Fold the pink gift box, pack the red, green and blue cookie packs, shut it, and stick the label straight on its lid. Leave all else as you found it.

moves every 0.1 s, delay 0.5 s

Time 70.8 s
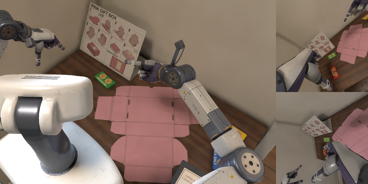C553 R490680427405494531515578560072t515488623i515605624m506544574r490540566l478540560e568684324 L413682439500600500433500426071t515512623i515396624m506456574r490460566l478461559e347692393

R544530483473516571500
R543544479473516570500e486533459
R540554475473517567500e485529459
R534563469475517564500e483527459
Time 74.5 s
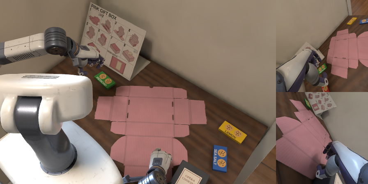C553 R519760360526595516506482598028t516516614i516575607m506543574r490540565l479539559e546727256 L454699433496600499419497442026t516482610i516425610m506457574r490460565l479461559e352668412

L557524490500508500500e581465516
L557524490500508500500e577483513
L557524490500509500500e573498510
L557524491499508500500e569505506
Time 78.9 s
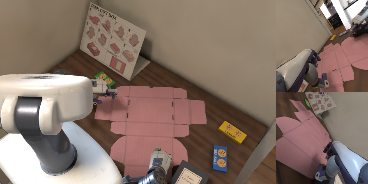C553 R519760360526595516506482598030t516516607i516578608m506544574r490540566l479539560e546727256 L464737425535594504407535487030t516484607i516422608m506456574r490460566l479461560e347690396

hold
hold
L518502498500501503500e514505520
L536505497500501506500e531521529
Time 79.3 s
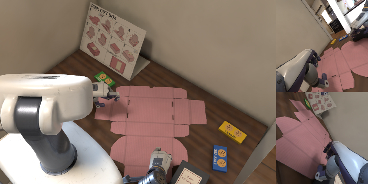C553 R519760360526595516506482598030t516516607i516578608m506544574r490540566l479539560e546727256 L467736420543590505410543490030t516484607i516422608m506456574r490460566l479461560e348697391

L550507498500501508500e549540529
L555507498499501508500e561551521
L558506496499502508500e570551519
L560505496500502509500e577544518
L561506496500502509500
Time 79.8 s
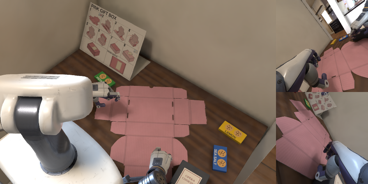C553 R519760360526595516506482598030t516516607i516578608m506544574r490540566l479539560e546727256 L469736420542591505410542490030t516484607i516422608m506456574r490460566l479461560e349698392

L562506496500501509500
L562506495500501509500
L562506495500502510500
L561507496500502510500
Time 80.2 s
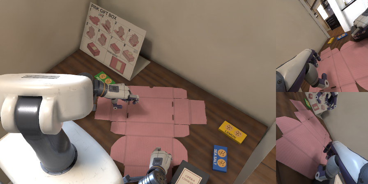C553 R519760360526595516506482598030t516516607i516578608m506544574r490540566l479539560e546727256 L489740419532595503406532491030t516484607i516422608m506456574r490460566l479461560e371715402

L561508496500502509500
L562508496500501509500
L561507496500501509500
L560509496500502509500
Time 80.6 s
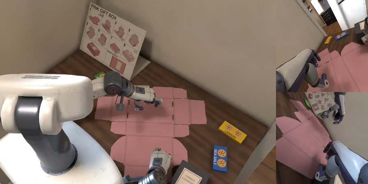C553 R519760360526595516506482598030t516516607i516578608m506544574r490540566l479539560e546727256 L512742418520598502402520493030t516484607i516422608m506456574r490460566l479461560e401726408

L558513496500502509500
L551523497500501509500
L537538498500501508500
L520542499500501507500
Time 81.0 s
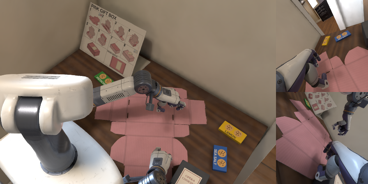C553 R519760360526595516506482598030t516516607i516578608m506544574r490540566l479539560e546727256 L535745416507600501400507495030t516484607i516422608m506456574r490460566l479461560e429724410

L507528500
hold
hold
hold
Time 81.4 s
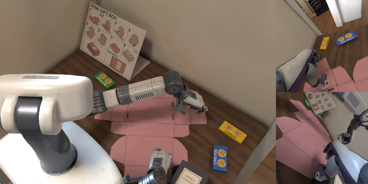C553 R519760360526595516506482598030t516516607i516578608m506544574r490540566l479539560e546727256 L556750415494600500400494498030t516484607i516422608m506456574r490460566l479461560e455716406

R500514500 L500508499
R500527499 L501515499
R500536499 L500520499
R500535499e494502494 L500519499
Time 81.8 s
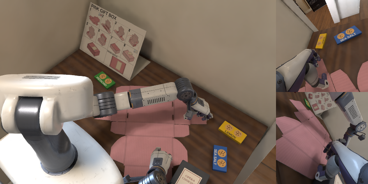C553 R519760360526595516506482598030t516516607i516578608m506544574r490540566l479539560e546727256 L561761415487599500401487499030t516484607i516422608m506456574r490460566l479461560e463714402

R499528499e496501497 L500520499
R499519499 L500518499
R500512500 L500512499
R501511500
